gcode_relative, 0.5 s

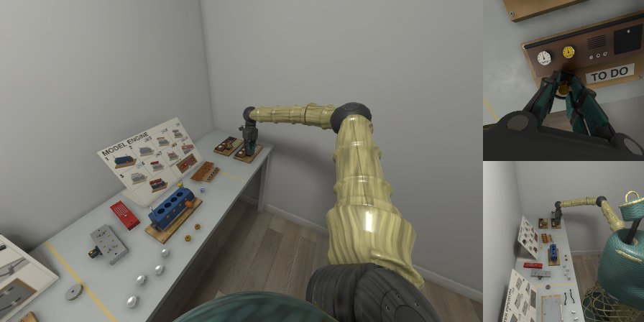R 828 -551 61, 0 0 -100, -2 -100 0, 22. Base. Camera 124 -48 623, 68 -43 -60, -53 -85 0

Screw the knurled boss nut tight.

G91 G1 X-0.2 Y-0.2 Z0.0 A-0.5 B0.1 C-44.3 S0.0
